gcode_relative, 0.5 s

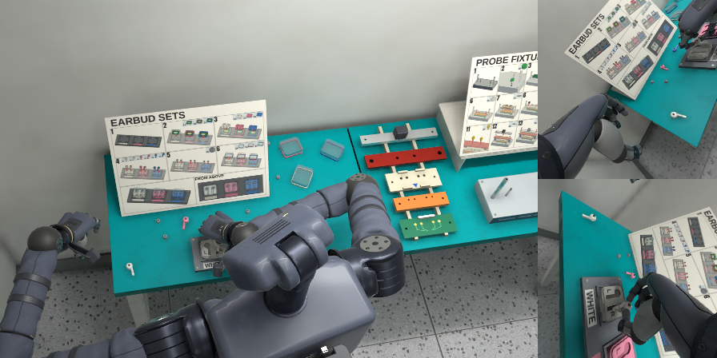R 411 -8 40, 12 -20 -97, 83 56 -1, 5, tips 17 31 106, 18 60 108, 6 43 70, -10 41 63, -21 40 56. L 482 310 128, 0 -1 -100, -74 67 -1, 40, tips 15 -9 124, 15 -85 125, 6 -43 74, -10 -40 66, -21 -39 60. Base. Camera -299 273 1659, 44 -26 -86, -39 -92 7

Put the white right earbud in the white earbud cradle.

T1 G91 G1 X0.2 Y-1.0 Z-11.9 A0.4 B0.3 C-3.5 S3.4
T2 G91 G1 X0.0 Y0.0 Z0.0 A0.0 B0.0 C0.0 S40.5
